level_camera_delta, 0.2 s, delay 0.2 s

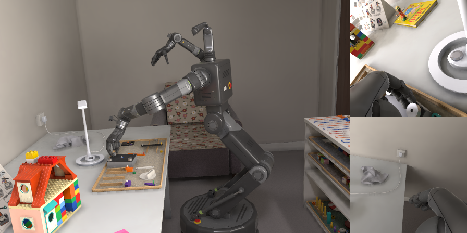R -123 218 2477, -12 91 -40, -96 0 29, 96, tips 15 -12 123, 21 106 124, 4 106 125, -13 107 122, -28 104 102. L -387 639 1812, 0 100 1, 57 -1 82, 22, tips 15 -27 124, 24 -64 126, 6 -65 125, -10 -40 66, -21 -39 60. Base. Camera 696, -2 24 97, 100 7 0

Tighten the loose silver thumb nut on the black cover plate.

R501500499500500500500 L500500499500574500496t500498500i500500499m500503500r500500500l500500500
